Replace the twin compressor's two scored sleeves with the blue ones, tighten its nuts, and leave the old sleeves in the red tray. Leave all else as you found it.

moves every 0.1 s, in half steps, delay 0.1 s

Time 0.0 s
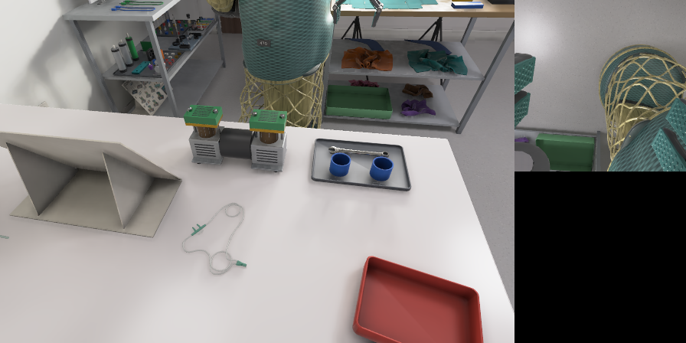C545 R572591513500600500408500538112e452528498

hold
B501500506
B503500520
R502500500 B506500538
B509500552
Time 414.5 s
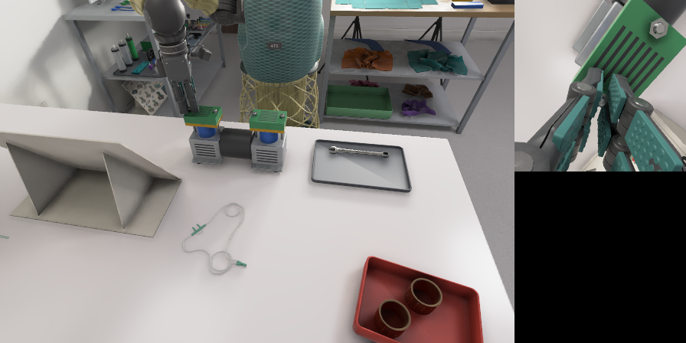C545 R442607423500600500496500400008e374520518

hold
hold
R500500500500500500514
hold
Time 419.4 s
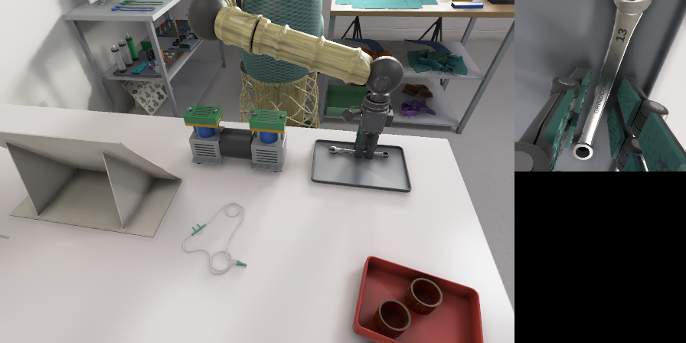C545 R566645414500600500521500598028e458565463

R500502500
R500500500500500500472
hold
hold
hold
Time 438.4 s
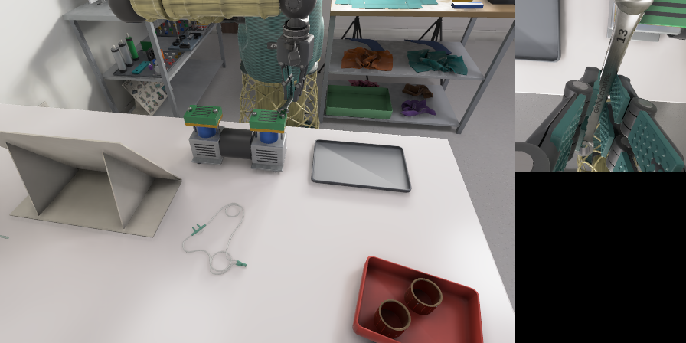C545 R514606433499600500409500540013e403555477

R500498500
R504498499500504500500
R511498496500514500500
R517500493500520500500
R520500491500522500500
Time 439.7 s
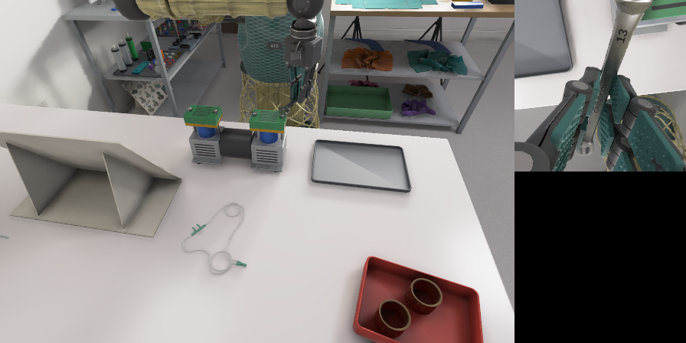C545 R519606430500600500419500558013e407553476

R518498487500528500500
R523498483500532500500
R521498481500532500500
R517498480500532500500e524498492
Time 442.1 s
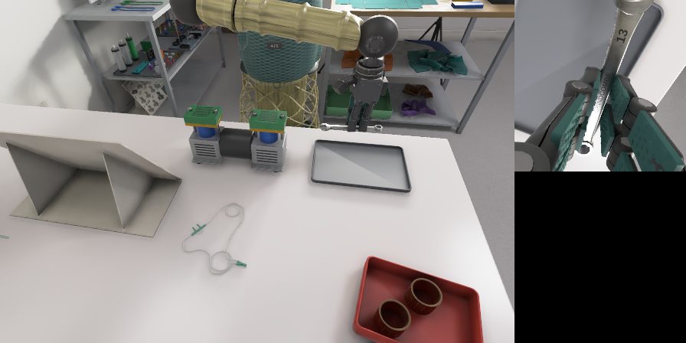C545 R560628416500600501509499600013e451558465

R540588492498524500500
R521562495
R506534501498504498500
R500518502
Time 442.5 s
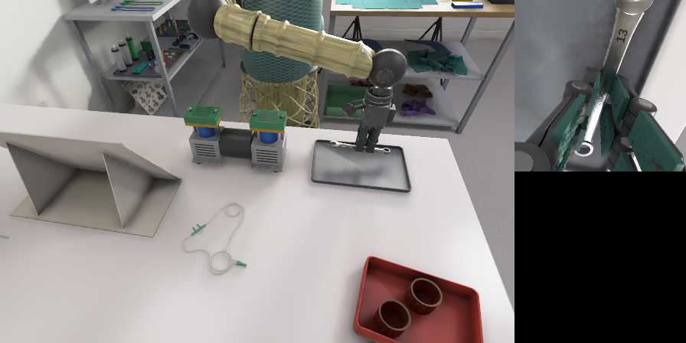C545 R566642415500600500520500598013e457564463

R498514500500500500500
R500512500
R500510500
hold
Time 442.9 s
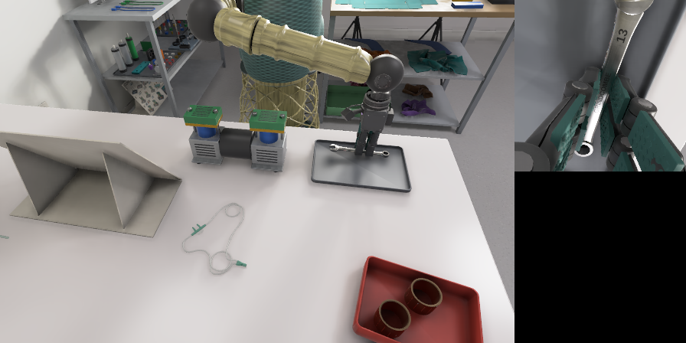C545 R566644415501600500520500598013e457566463

R500504502502500502512
R500504502
hold
hold
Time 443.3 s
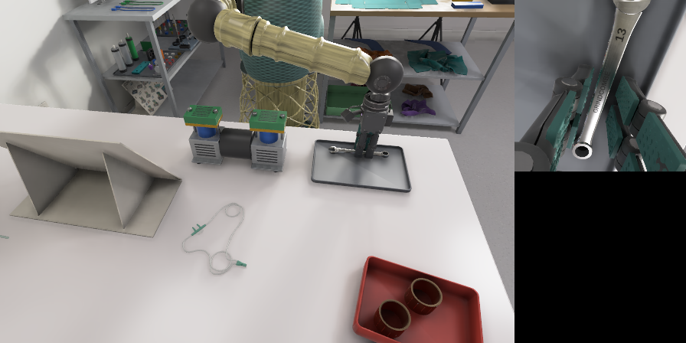C545 R566645415500600500520500598025e457566463

R500498500
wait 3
R500502500
R500504500
hold
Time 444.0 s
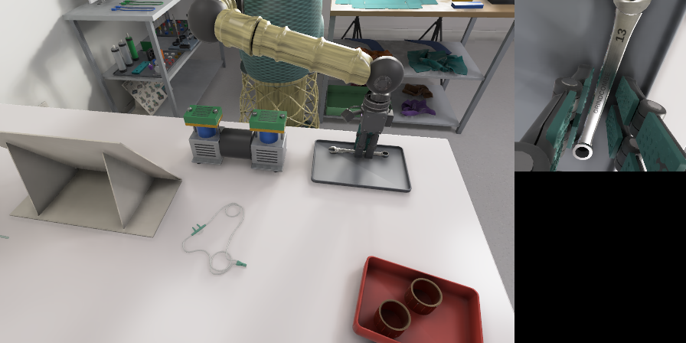C545 R566645415500600500520500598025e458566463

R500502500500500500490
R500502500500500500475
hold
hold
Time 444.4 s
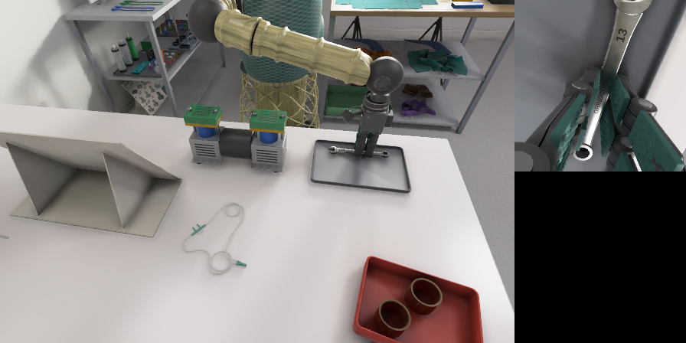C545 R566645415500600501520499598013e458566463

R500498500
R500490500
R498474502500496500500
R487446504500484500500
R473424506500468500500
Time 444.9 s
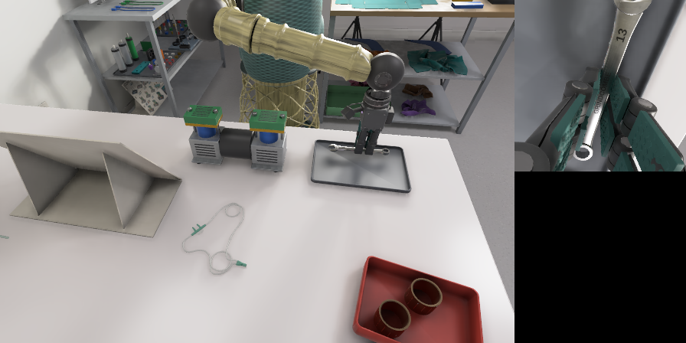C545 R565640415500600500515500599013e456563464

R460416508500450500500e452472509
R452418511500438500500
R448420512502434500500
R446416512502432502500
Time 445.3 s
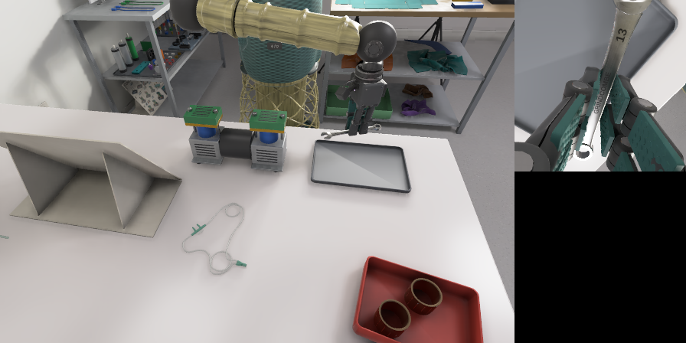C545 R555621417501600500472500596013e444557466

R446418512500432502500
R446420512500432502500
R441428513502430502500
R435444516502430500500
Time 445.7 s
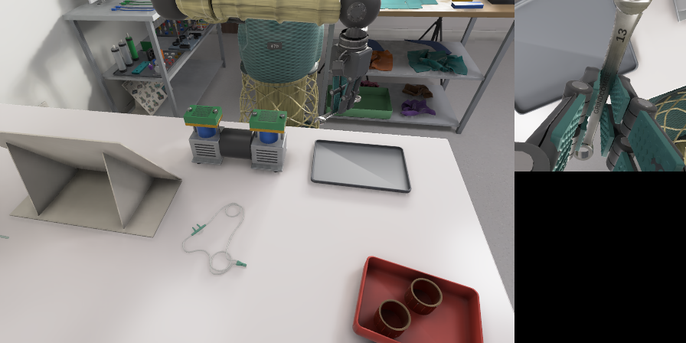C545 R542604420500600499428500569013e432551469

R421468516502432500500
R408486518502434502500
R406496520502432502500
R404500521502430502500
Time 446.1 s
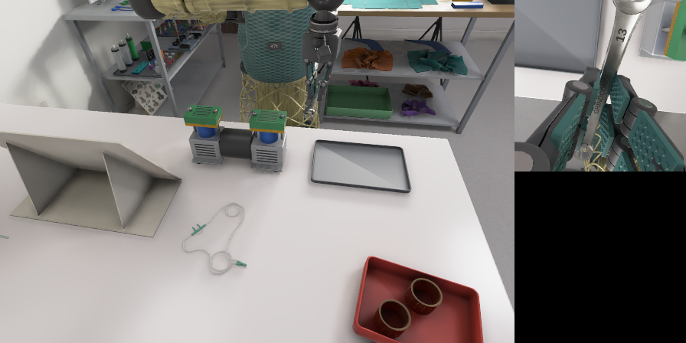C545 R523599424500600500403500524013e414553473

R404502521502432502500e411530525
R404502521502432500500
R404502519502432500500
R406502520500434502500
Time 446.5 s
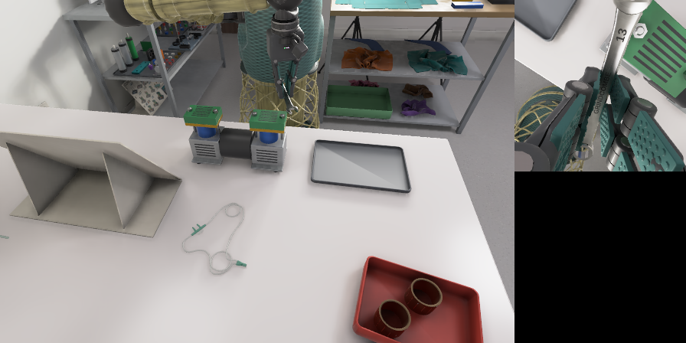C545 R502600428501600500404500473013e394559480

R416508517500442502500
R433514514502454502500
R462520508502472502500
R487522504
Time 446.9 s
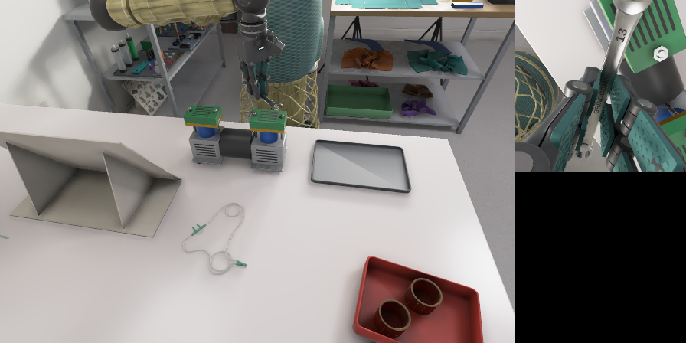C545 R488602431500600500419500442013e382563486

R500514500500498500500
R502504498
R500500500
hold
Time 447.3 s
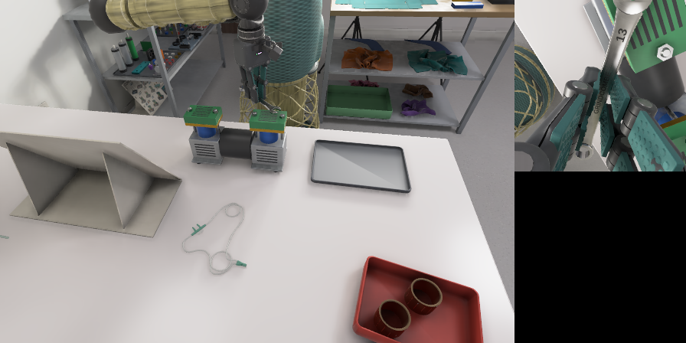C545 R488604431500600500419500441013e382564486

hold
R501506496500498500500e501514496
R501514494500496500500e503516494
R505512493
R509502493
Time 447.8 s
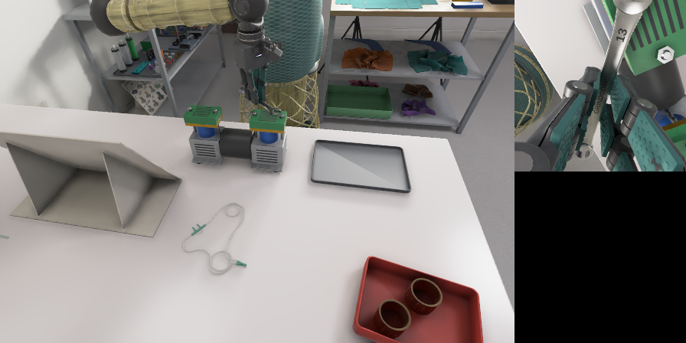C545 R488607430500600500420500440013e382567485

R513498494
R513500492
R512500490
R509498493
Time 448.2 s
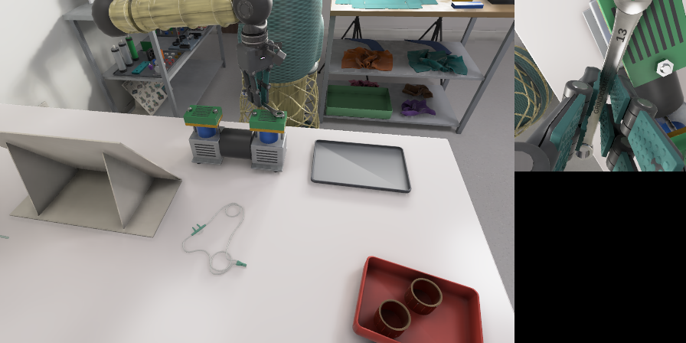C545 R490607429500600500420500439013e385566484

R507498497
hold
hold
hold
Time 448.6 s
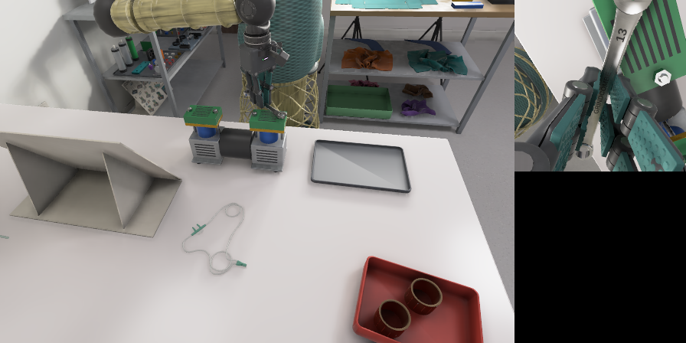C545 R491606428500600500420500440013e386566483

R509500507500512500500
R518500513500526500500
R522498514500532500500
R522498512500532500500
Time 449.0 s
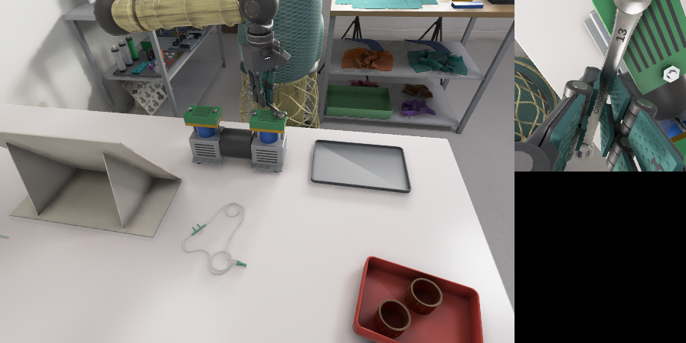C545 R494607430499600500411499454013e387564483

R523500510500530498500
R523498510500530498500
R525498508500530498500
R525498508500532498500e515496492
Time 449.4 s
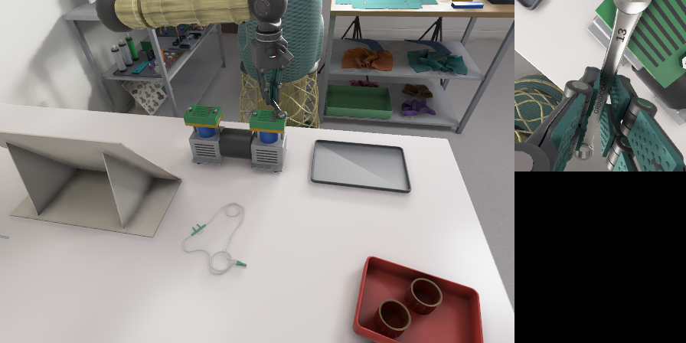C545 R499607432499600500403499476013e390562481

R525498506500532498500e518498491
R526498504500530500500
R526500502500530500500
R526500502498532498500
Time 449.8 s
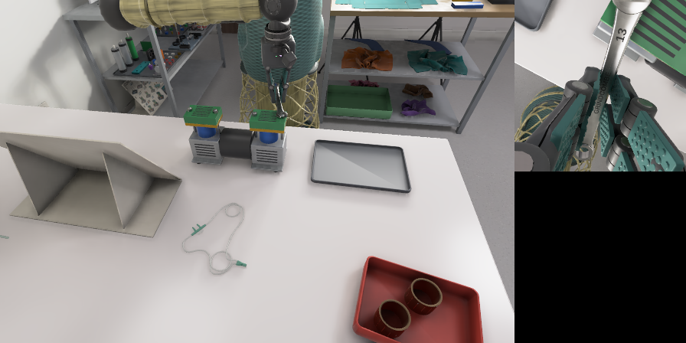C545 R505606433499600500400499500013e395560479

R524500500498530498500
R525498498500530498500
R527498496500532498500
R527498494500532498500
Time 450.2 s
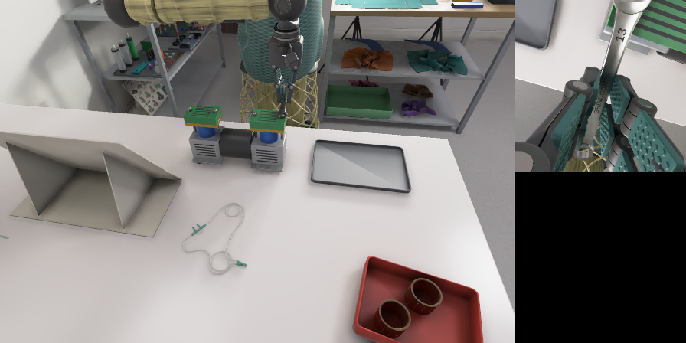C545 R510607432499600500403499524013e399558478

R525498494500532498500
R524500492498532498500
R524500492498532500500
R524498490498532498500e522498491
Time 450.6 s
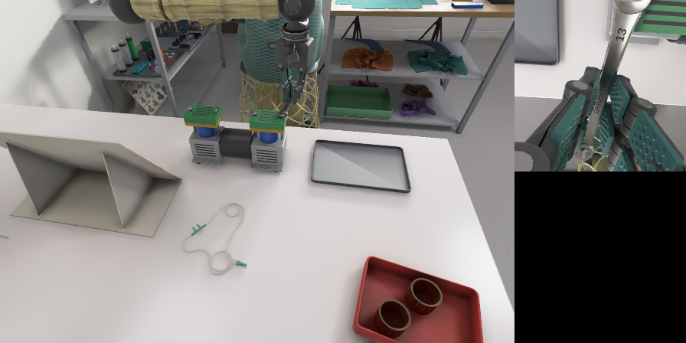C545 R515607431499600500411499546013e404555476

R524498488498534498500
R523498485498534498500
R523498485498534498500
R521498483498534500500
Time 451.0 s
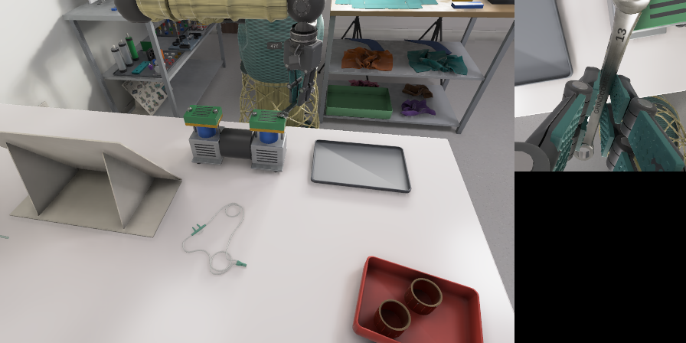C545 R519607428500600500425499566013e409554475

R521498483498534500500
R519498481498532500500
R514498486498524498500
R509498491498516498500
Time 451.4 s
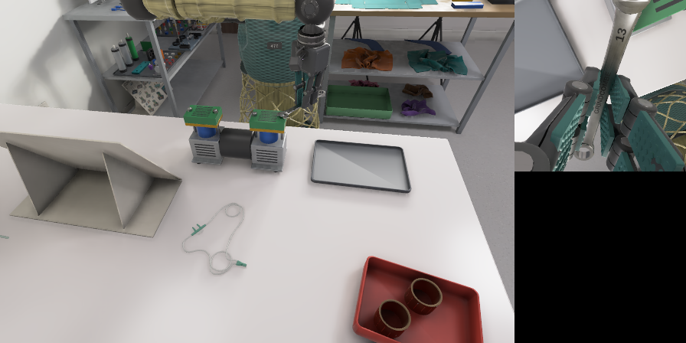C545 R523607424499600501440499580013e413553474

R505498495
hold
hold
R497498506498492500500
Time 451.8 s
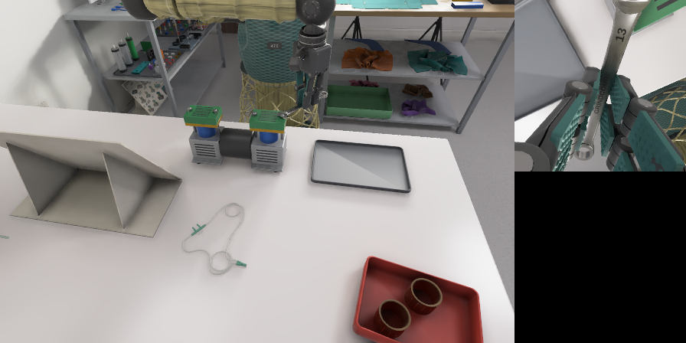C545 R523607424500600501442499582013e414552474

R494498513498480500500
R501498520500484500500
R510496524
R513478520502498500500
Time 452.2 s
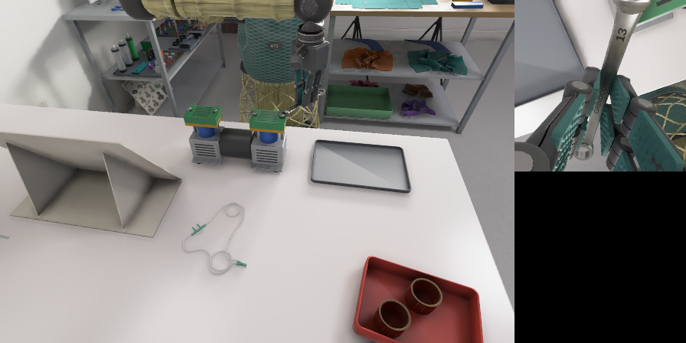C545 R523606428500600500435500576013e412552474

R503460517500492500500
R470466513500472500500
R436484510500450500500e441518517
R414496507502438500500e426530521
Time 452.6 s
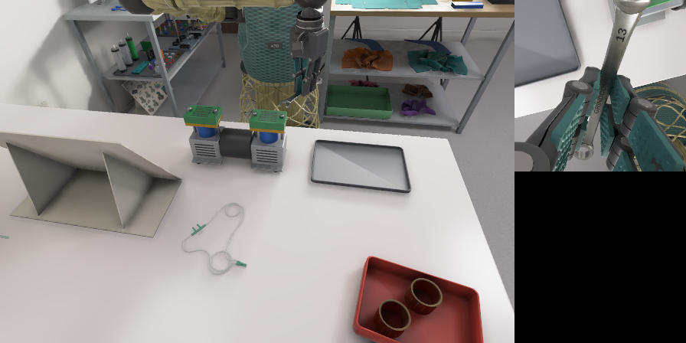C545 R517600431500600500421500561013e406552477

R410498506502432502500e425528525
R414498509500432502500
R414500509500432502500
R410500508502430502500
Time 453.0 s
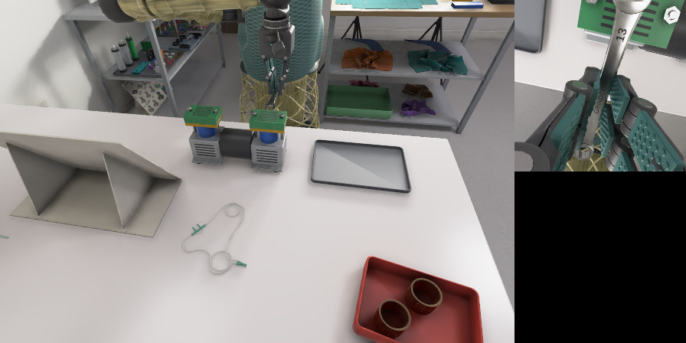C545 R498600432500600499401500513013e389557483

R410500508502430500500
R411498510500432500500e433532538
R414500509500434502500
R426508507500440502500
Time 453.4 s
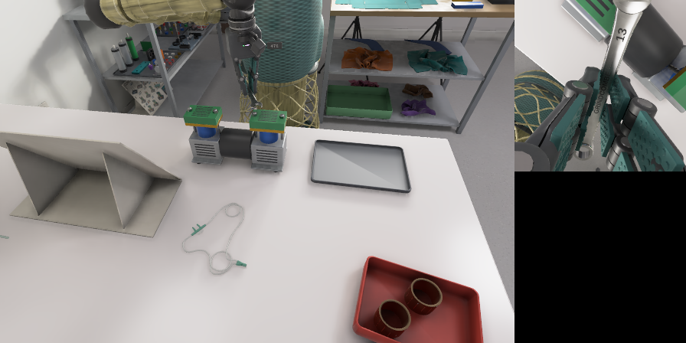C545 R478600434500600500408500462013e374564492

R443516505502452502500
R467522503502474502500
R488522500500492500500
R500514500500498500500
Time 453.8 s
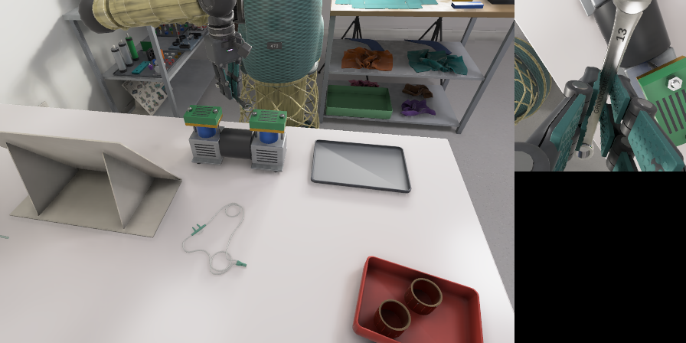C545 R470604435500600500418500442013e368568496

hold
hold
R500506498498498500500
R503512494498496500500
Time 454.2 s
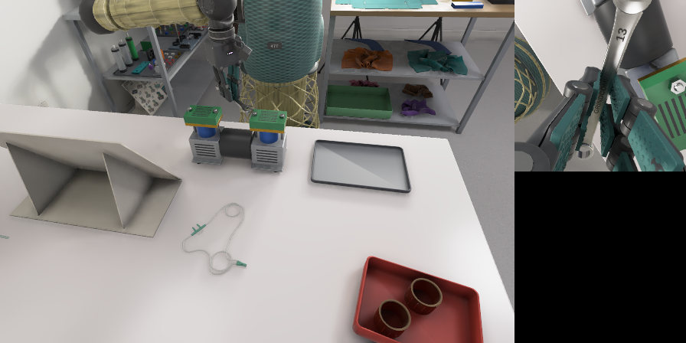C545 R470605435500600500419500441013e368568496

R505508493500496500500
R509500493
R511498492
R513498492
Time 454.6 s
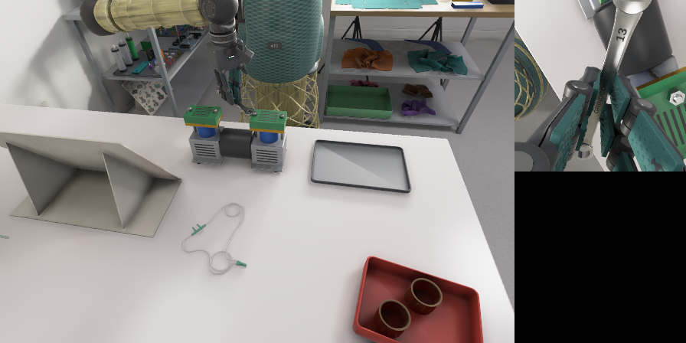C545 R471606433500600500420500440013e370569495

R513500492
R511500494
hold
R502498498
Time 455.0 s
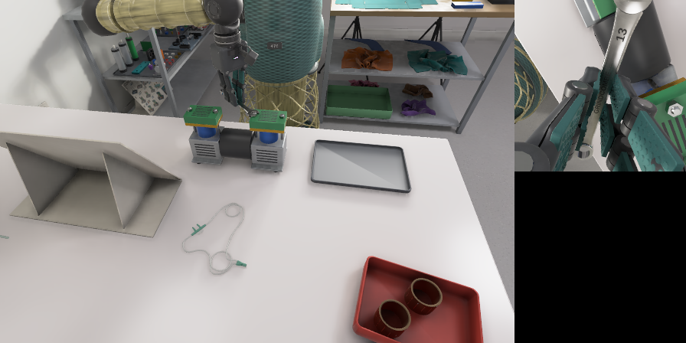C545 R473607432500600500420500440013e371568493

hold
hold
R509498507500514500500e503504496
R518498513500528500500
R522500514500532500500
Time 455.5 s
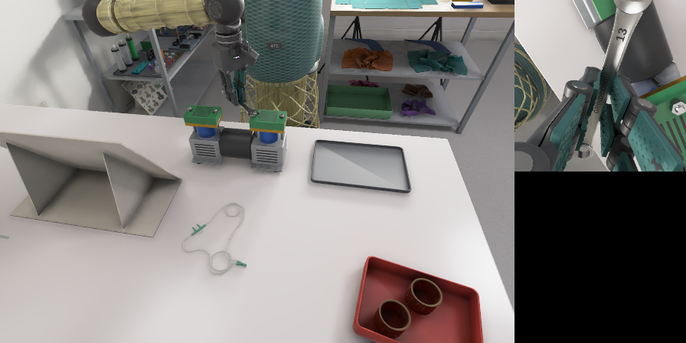C545 R475606433500600500414500449013e372568492

R524500512500532500500
R525500510500532498500
R525500510500532498500
R525500508500532498500
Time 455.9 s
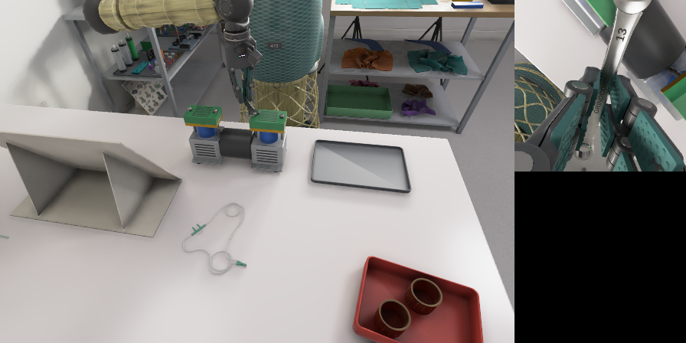C545 R480606435500600500404499471013e375566491

R525500506500532498500
R526500504500532498500
R526500504500532498500
R526498502500532498500e518496489
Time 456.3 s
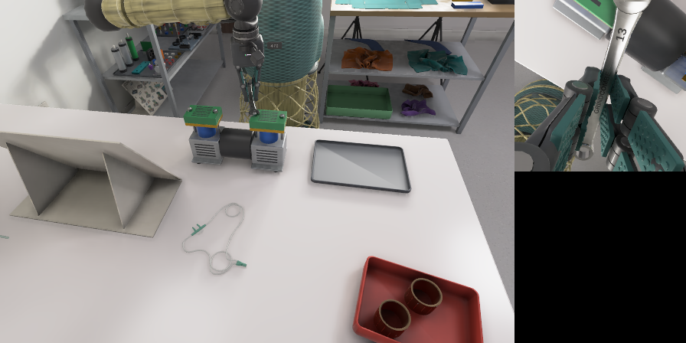C545 R485607436500600500400500496013e378563489

R526498500500532498500e520498487
R527498498500532498500
R527500496500532498500
R527500496500532498500
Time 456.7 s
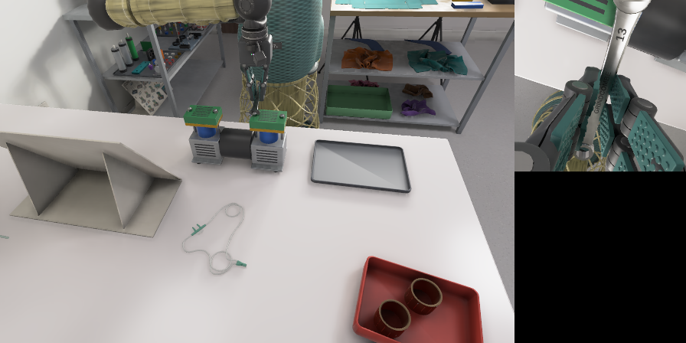C545 R491606436500600500402500520013e382562487

R527500494500534498500
R528500492500534498500
R526500492500532498500
R526500490500532498500
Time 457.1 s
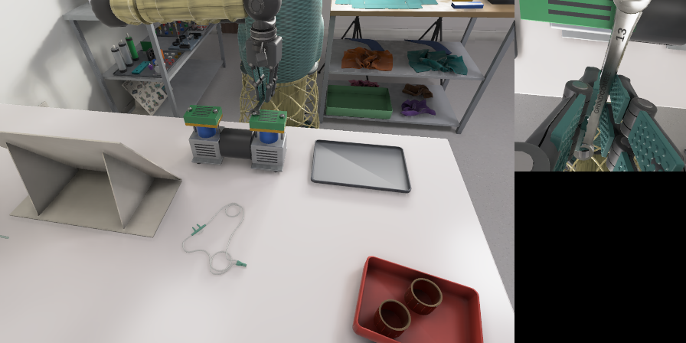C545 R496606435499600500410499543013e387559484

R524500488500534498500
R525498486500534498500e522498487
R523500485500534498500
R523500483498534498500
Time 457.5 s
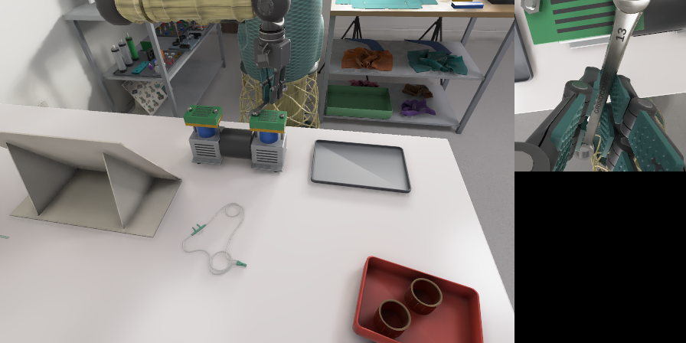C545 R501606432499600501423499563013e392558482

R521500481498534498500
R521498481500534498500
R519498481498534498500
R515498484498526498500
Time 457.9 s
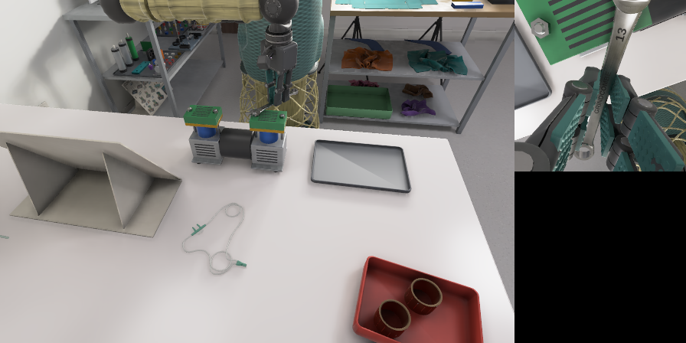C545 R505607428500600501440499580013e396556480

R510500489498516498500
hold
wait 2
R502498500498500500500
R502498502498498500500
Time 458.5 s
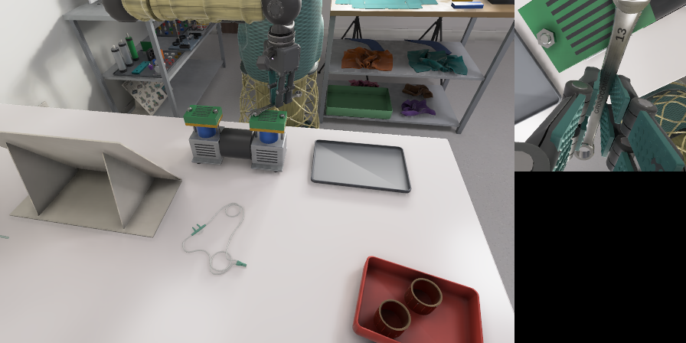C545 R505607427500600501444499583013e397555480

R510498512
R517494521500498500500
R520474527
R512454528502492498500
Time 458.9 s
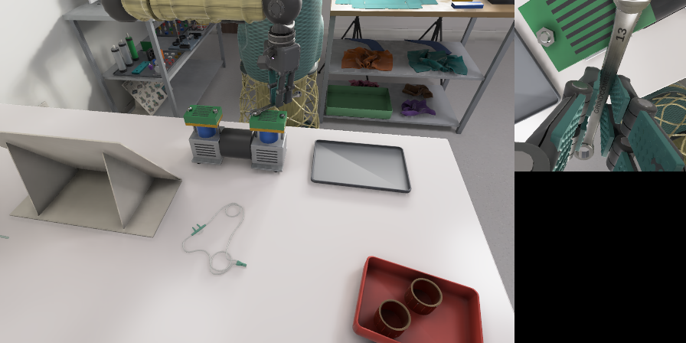C545 R506606429499600500443500582013e398554480

R470462524500468498500e467502517
R419484514500444500500e433522530
R395498512502432500500e417530540
R397498514502428500500e416534544
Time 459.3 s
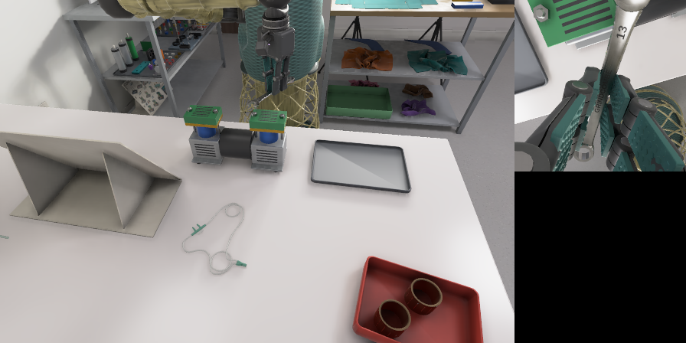C545 R496600433500600500422501562013e386556486

R398498517500426502500
R395500514500428502500
R392500516502426502500
R394500516502426502500
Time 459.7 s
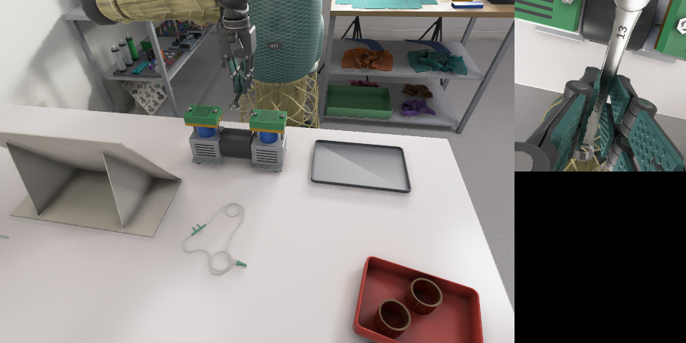C545 R473600436500600500401501512013e368563498

R397500514500428502500e432532558
R399500515500430500500e438534557
R409508512500436502500e445532554
R427514511500448502500
